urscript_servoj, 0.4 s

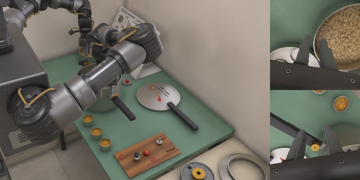R joints 108 -4 -103 110 -70 12 154, 400 20 197, 0 0 -100, -76 65 0, 35. L joints 99 53 -126 71 -64 14 65, 539 548 84, 0 0 -100, 71 71 0, 18. Torso joints 746. Base. Camera -13 -851 988, 42 66 -62, 85 -52 3
servoj([1.8896, -0.0687, -1.8057, 1.9156, -1.2259, 0.2132, 2.6871]) # right
rq_move(173) # right
servoj([1.7206, 0.9210, -2.2057, 1.2326, -1.1091, 0.2492, 1.1292]) # left
rq_move(212) # left
set_torso([0.746])
set_base([0.000, 0.000, 0.0000])

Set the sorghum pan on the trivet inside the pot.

servoj([1.6422, 0.9055, -2.1950, 1.1953, -1.0510, 0.2383, 1.1272]) # left
set_base([0.000, 0.000, -0.0002])
